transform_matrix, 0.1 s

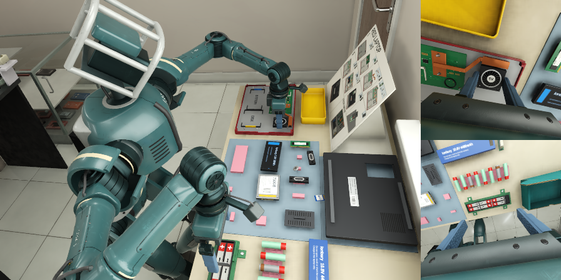R 351 -325 254, -1 0 -100, 0 -100 0, 110. L 425 347 22, 0 0 -100, 0 -100 0, 51. Base. Camera 507 -690 866, -26 71 -66, 97 21 -15
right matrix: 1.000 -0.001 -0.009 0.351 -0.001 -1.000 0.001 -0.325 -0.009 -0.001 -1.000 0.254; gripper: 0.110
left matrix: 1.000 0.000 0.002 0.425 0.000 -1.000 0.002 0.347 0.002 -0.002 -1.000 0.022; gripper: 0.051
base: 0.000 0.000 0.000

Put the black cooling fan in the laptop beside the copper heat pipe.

right matrix: 1.000 -0.001 -0.009 0.351 -0.001 -1.000 0.000 -0.325 -0.009 0.000 -1.000 0.254
left matrix: 1.000 0.000 0.003 0.425 0.000 -1.000 0.000 0.347 0.003 0.000 -1.000 0.022; gripper: 0.066
